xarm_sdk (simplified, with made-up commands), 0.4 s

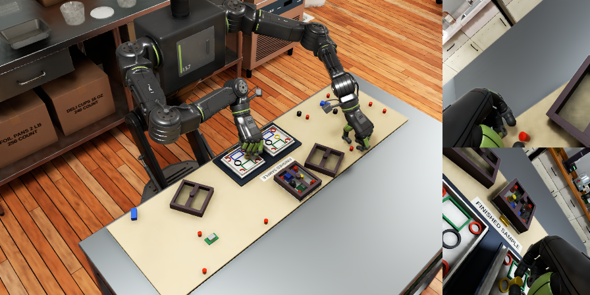R 431 -50 50, 0 -25 -97, 100 0 0, 2, tips 18 34 106, 18 58 108, 6 44 65, -11 42 58, -22 41 52. L 637 266 28, 0 -1 -100, -100 -1 0, 12, tips 17 -28 106, 18 -66 107, 6 -44 74, -10 -40 66, -22 -39 59. Base. Camera 1146 -780 1122, -53 45 -72, 65 76 0
right.set_servo_cartesian([430.9, -50.3, 50.3, -179.9, 14.7, 90.3])
right.set_gripper_position(20)
right.move_thumb(17.8, 33.9, 105.8)
right.move_index(18.3, 58.1, 108.0)
right.move_middle(6.1, 44.2, 64.7)
right.move_ring(-10.5, 42.0, 57.6)
right.move_little(-21.8, 40.9, 52.1)
left.set_servo_cartesian([636.5, 266.3, 28.5, -179.8, -0.4, -89.3])
left.set_gripper_position(106)
left.move_thumb(17.0, -27.8, 105.9)
left.move_index(17.6, -66.0, 107.4)
left.move_middle(6.1, -43.6, 74.4)
left.move_ring(-9.9, -40.3, 66.4)
left.move_little(-21.6, -39.4, 59.4)
base.move(0.0, 0.0, 0.0)

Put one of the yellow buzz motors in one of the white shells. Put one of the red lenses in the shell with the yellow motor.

right.set_servo_cartesian([431.4, -51.6, 49.3, -179.9, 14.7, 90.3])
right.set_gripper_position(0)
right.move_thumb(18.5, 36.3, 104.6)
right.move_index(18.9, 53.2, 105.1)
right.move_middle(6.1, 44.2, 64.8)
right.move_ring(-10.7, 42.2, 57.4)
right.move_little(-21.4, 40.8, 52.1)
left.set_servo_cartesian([635.7, 264.9, 29.0, -179.8, -0.3, -89.3])
left.set_gripper_position(104)
left.move_thumb(17.2, -27.4, 105.3)
left.move_middle(6.1, -43.7, 74.6)
left.move_ring(-10.0, -40.3, 66.6)
left.move_little(-21.4, -39.4, 59.3)
base.move(-0.1, -0.1, 0.0)
